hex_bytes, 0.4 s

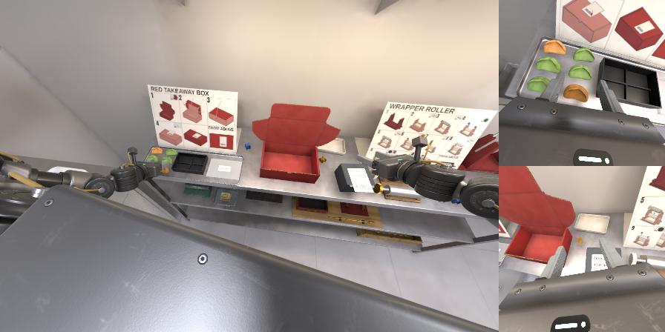R 430 500 365, -17 57 80, 98 0 21, 63. L -416 663 449, 8 64 76, 99 0 -11, 62. Base. Head 17 57. Camera 728, 0 84 54, 100 0 0

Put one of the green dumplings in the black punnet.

8008008008008008006CF7C98198D486C8007A569A800800800800800
